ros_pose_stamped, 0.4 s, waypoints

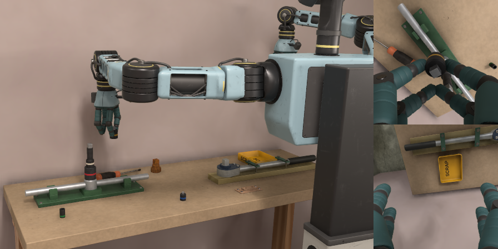R 539 -182 366, 0 0 -100, 0 100 0, 112, tips 19 -66 131, 19 66 131, -19 66 131, -19 -66 131. L 410 532 209, 0 -2 -100, -87 50 -1, 19, tips 19 17 130, 19 -18 130, -19 -5 127, -19 6 126. Base. Camera -997 817 568, 91 -36 -23, -36 -93 3
right_pose: {position: {x: 0.5390, y: -0.1822, z: 0.3657}, orientation: {x: 0.000, y: -1.000, z: 0.000, w: 0.001}}
right_gripper: {position: 0.1117}
right_thumb: {thumb_x: 0.0186, thumb_y: -0.0659, thumb_z: 0.1311}
right_index: {index_x: 0.0186, index_y: 0.0657, index_z: 0.1312}
right_middle: {middle_x: -0.0186, middle_y: 0.0657, middle_z: 0.1312}
right_ring: {ring_x: -0.0186, ring_y: -0.0657, ring_z: 0.1312}
left_pose: {position: {x: 0.4100, y: 0.5316, z: 0.2088}, orientation: {x: 0.501, y: -0.866, z: 0.009, w: 0.003}}
left_gripper: {position: 0.0186}
left_thumb: {thumb_x: 0.0187, thumb_y: 0.0170, thumb_z: 0.1300}
left_index: {index_x: 0.0186, index_y: -0.0177, index_z: 0.1305}
left_middle: {middle_x: -0.0186, middle_y: -0.0054, middle_z: 0.1266}
left_ring: {ring_x: -0.0186, ring_y: 0.0056, ring_z: 0.1265}
base: {forward: 0.0000, left: 0.0000, turn_left: 0.000}

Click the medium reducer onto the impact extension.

right_pose: {position: {x: 0.5393, y: -0.1823, z: 0.3657}, orientation: {x: 0.000, y: -1.000, z: 0.000, w: 0.001}}
right_thumb: {thumb_x: 0.0186, thumb_y: -0.0658, thumb_z: 0.1312}
left_pose: {position: {x: 0.4156, y: 0.6106, z: 0.2025}, orientation: {x: 0.550, y: -0.835, z: 0.005, w: 0.002}}
left_gripper: {position: 0.0041}
left_thumb: {thumb_x: 0.0187, thumb_y: 0.0002, thumb_z: 0.1230}
left_index: {index_x: 0.0186, index_y: 0.0084, index_z: 0.1183}
left_middle: {middle_x: -0.0186, middle_y: 0.0072, middle_z: 0.1199}
left_ring: {ring_x: -0.0186, ring_y: -0.0070, ring_z: 0.1199}
base: {forward: 0.0000, left: -0.0001, turn_left: 0.000}
